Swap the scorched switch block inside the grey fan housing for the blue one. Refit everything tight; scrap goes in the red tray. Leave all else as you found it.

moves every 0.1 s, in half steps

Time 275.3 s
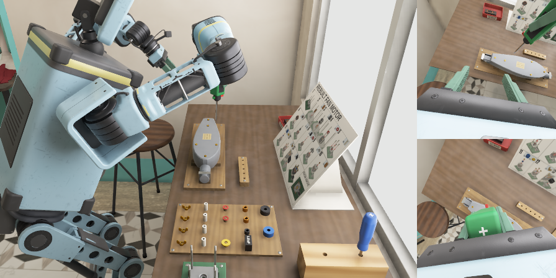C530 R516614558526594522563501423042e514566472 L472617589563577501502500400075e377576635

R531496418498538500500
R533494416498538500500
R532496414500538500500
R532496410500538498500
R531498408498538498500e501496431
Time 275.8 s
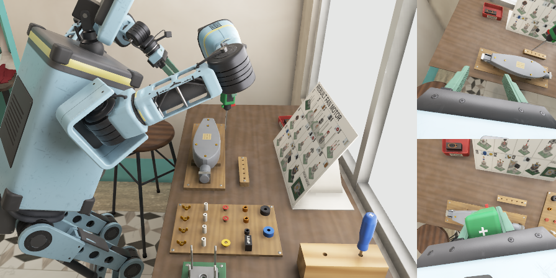C530 R525614535533594512532501405042e517565454 L472617589563577501502500400075e377576635

R532498410498536500500e498498429
R533498407500536500500e496502428
R533498405500538500500e494504426
R533498403498538500500
R533498405498538500500
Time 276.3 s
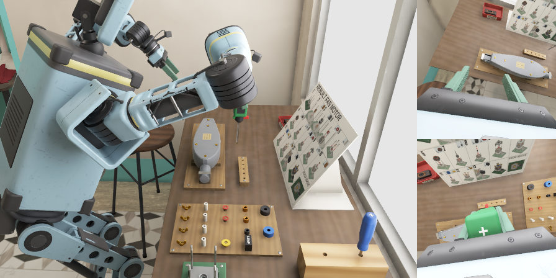C530 R534614509534594500498500400042e516566435 L472617589563577501502500400075e377576635

R533500405500538500500
R533500403500538500500
R532500401500538500500e483520436
R532500401498538500500e479516437
R533500403498536500500
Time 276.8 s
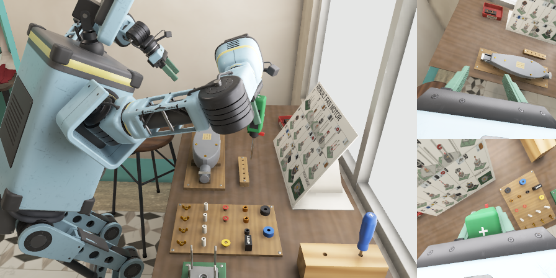C530 R543614483531594488463500407042e512572416 L472617589563577501502500400075e377576635

R533500403500536498500
R534502401500538498500
R532502401498538500500
R533502403498538500500
R533500405500538500500
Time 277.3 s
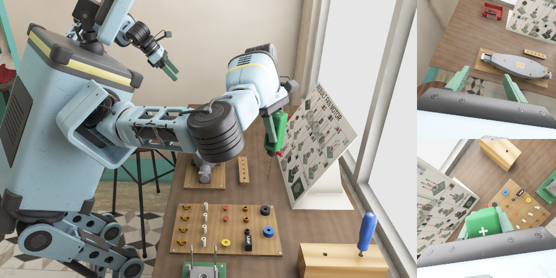C530 R553616456525594478433500426042e507580402 L472617589563577501502500400075e377576635

R531500406500536500500
R531502404500536498500
R531502404498538498500
R531502406498538500500
R531502408500538500500
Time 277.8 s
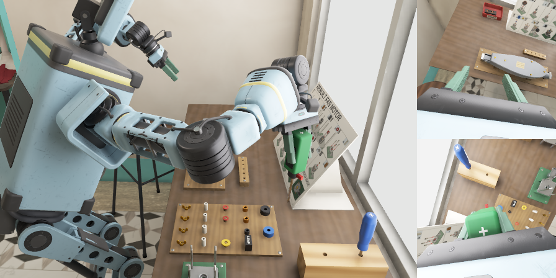C530 R561617430516594470412500453042e502587394 L472617589563577501502500400075e377576635

R531502408500538498500
R531502408498536498500
R530502410498536500500
R530502414500536500500
R529502418500536498500
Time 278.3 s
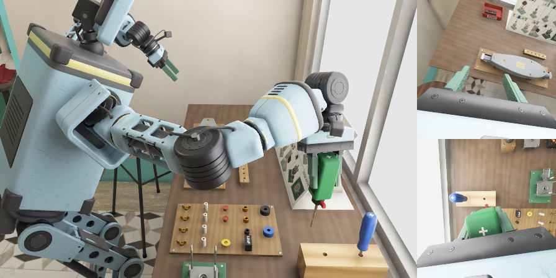C530 R569618405504594467401500487042e500589392 L473617589563577501502500400075e377576635

R525502429498530498500
R519500446498524498500
R515498465500516498500
R511498478500510500500e506488509
R506498489500506500500
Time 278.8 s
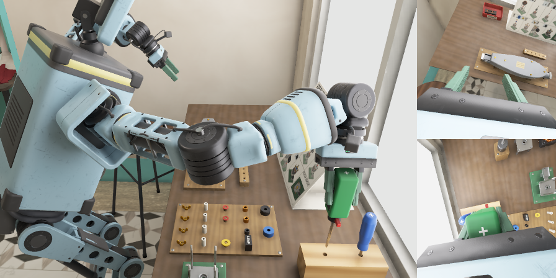C530 R574619394498594466400500504042e502588394 L472618589563577501502500400075e377576635

hold
hold
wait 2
R499500506
R497504509
R499512506
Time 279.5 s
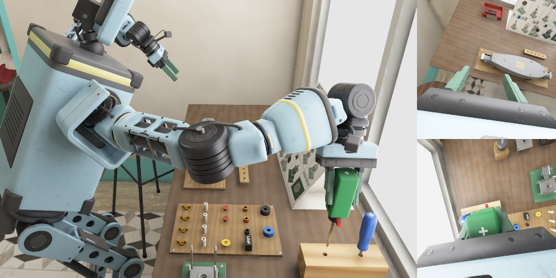C530 R574619394498594466400500505042e502587395 L473617589563577501502500400075e377576635

R498520502
R500526502
R500532502
R500548500
R498562500
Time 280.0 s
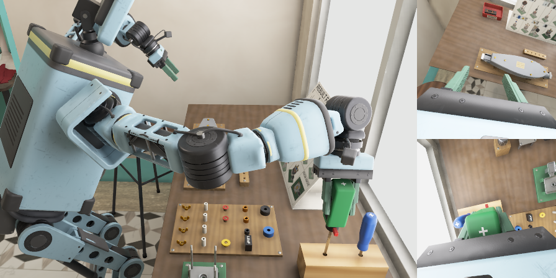C530 R574628395498594466400500505042e501590393 L472617589563577501502500400075e377576635

R498564500
R498554500
R498536500
R500518500
R500508500
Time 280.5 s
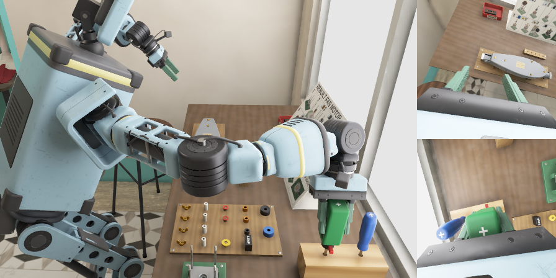C530 R574641395499594466400500505042e500593392 L472617589563577501502500400075e377576635

hold
hold
R500502498500500500533
hold
hold
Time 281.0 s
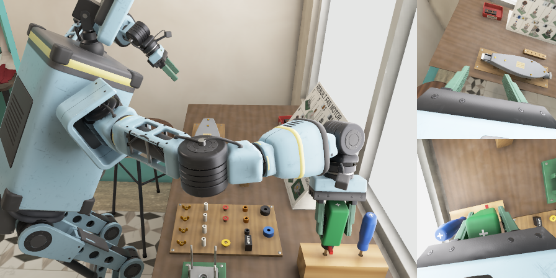C530 R574641395498594465400500505059e500593392 L472617589563577501502500400075e377576635

hold
hold
hold
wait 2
R500484502
R500468502
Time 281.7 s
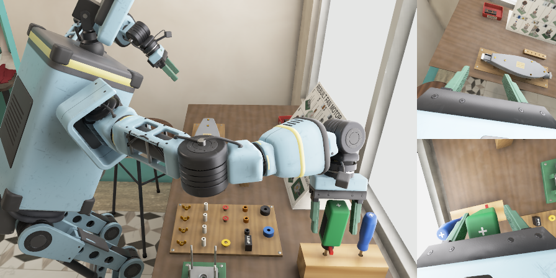C530 R574639395499594466400500505075e500593392 L472617589563577501502500400075e377576635

R500452502
R500440500
R500426500
R500420500e504472512
R502422500
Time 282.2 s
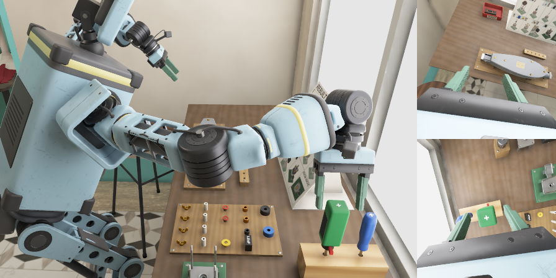C530 R573621395499594466400500505075e502589394 L472617589563577501502500400075e377576635

R502428500
R500440500
R500450500
R500464500
R500474500
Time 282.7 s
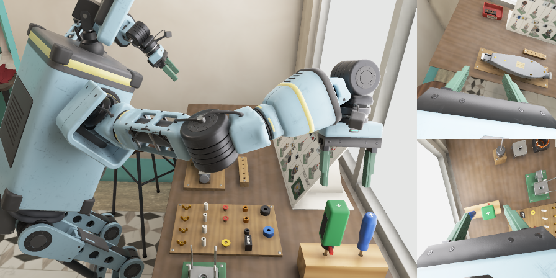C530 R573607395498594466400500505075e504582398 L472617589563577501502500400075e377576635

R500488500
hold
hold
hold
hold
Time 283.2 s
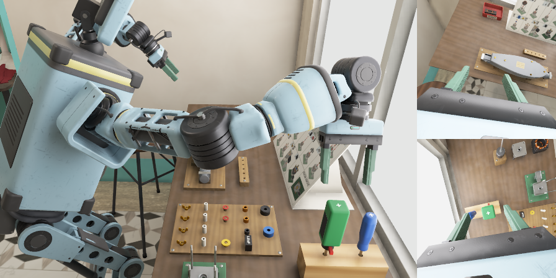C530 R573606395498594466400500505075e504581398 L472617589563577501502500400075e377576635

hold
hold
hold
hold
hold
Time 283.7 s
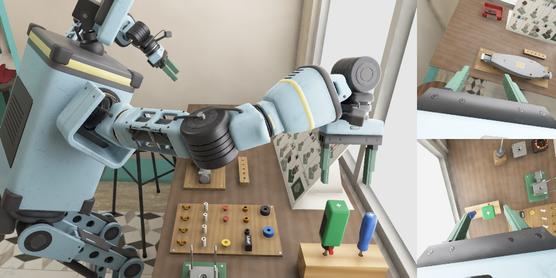C530 R573606395498594466400500505075e504581398 L472617589563577501502500400075e377576635

done
